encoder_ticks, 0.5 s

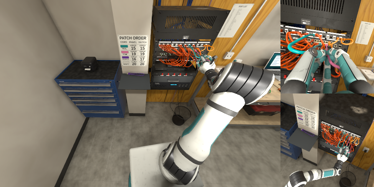R joints 48 24 104 135 62 -10, 659 -421 1272, 97 -14 19, 4 -71 -70, 10, tips 0 -14 146, 12 -5 148, 9 9 148, -6 10 147, -11 -3 147. Torso joints 675. Base. Camera 24 172 1622, 68 -10 -73, -15 -99 0
2589,2325,3235,3590,2752,1932,10,0,-14,146,12,-5,148,9,9,148,-6,10,147,-11,-3,147,675,0,0,2048

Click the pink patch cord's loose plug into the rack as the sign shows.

2644,2279,3315,3550,2804,1938,34,0,-25,147,24,-8,146,15,21,146,-15,20,146,-23,-8,147,675,0,0,2048
